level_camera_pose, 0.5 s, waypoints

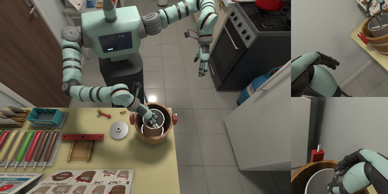R 30 612 284, 42 87 24, 60 -7 -79, 26, tips 13 20 105, 18 58 105, 3 59 106. L 259 513 501, 0 100 -1, -8 1 100, 81, tips 13 10 103, 18 -89 104, 3 -90 105. Base. Camera 1608, -1 84 54, 100 2 0
R508653321542587524560493421026t500500500i500500500m500500500 L565628375500600499492501600081t500500500i500500500m500500500 B500500500

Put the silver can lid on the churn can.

R501637321538590523562494422044t500490500i500510500m500510500
